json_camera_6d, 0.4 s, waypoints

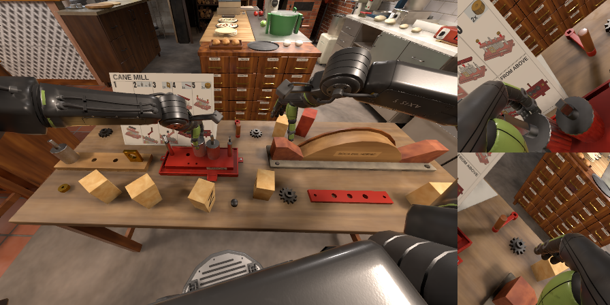R 171 -88 488, 0 66 75, -22 -73 64, 96, tips 15 -12 123, 21 106 124, 4 106 125, -13 107 122, -28 104 102. L -115 -44 572, 0 66 75, -2 75 -66, 44, tips 16 -17 124, 24 -76 125, 6 -77 125, -10 -43 56, -22 -42 51. Base. Camera 1318, 0 -65 -76
{"right": {"position": [0.171, -0.088, 0.488], "rotation": [-0.975, 0.169, -0.147, -0.224, -0.735, 0.640], "gripper": 0.096, "thumb": [0.015, -0.012, 0.123], "index": [0.021, 0.106, 0.124], "middle": [0.004, 0.106, 0.125], "ring": [-0.013, 0.107, 0.122], "little": [-0.028, 0.104, 0.102]}, "left": {"position": [-0.115, -0.044, 0.572], "rotation": [1.000, 0.017, -0.010, -0.019, 0.752, -0.659], "gripper": 0.044, "thumb": [0.016, -0.017, 0.124], "index": [0.024, -0.076, 0.125], "middle": [0.006, -0.077, 0.125], "ring": [-0.010, -0.043, 0.056], "little": [-0.022, -0.042, 0.051]}, "base": [0.000, 0.000, 0.000]}

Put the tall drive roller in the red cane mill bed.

{"right": {"position": [0.171, -0.088, 0.488], "rotation": [-0.974, 0.170, -0.146, -0.225, -0.735, 0.640], "gripper": 0.096, "thumb": [0.015, -0.012, 0.123], "index": [0.021, 0.106, 0.124], "middle": [0.004, 0.106, 0.125], "ring": [-0.013, 0.107, 0.122], "little": [-0.028, 0.104, 0.102]}, "left": {"position": [-0.114, -0.042, 0.573], "rotation": [1.000, 0.017, -0.010, -0.019, 0.752, -0.658], "gripper": 0.029, "thumb": [0.019, -0.062, 0.108], "index": [0.021, -0.052, 0.119], "middle": [0.006, -0.054, 0.117], "ring": [-0.010, -0.043, 0.056], "little": [-0.022, -0.042, 0.051]}, "base": [0.000, 0.000, 0.000]}
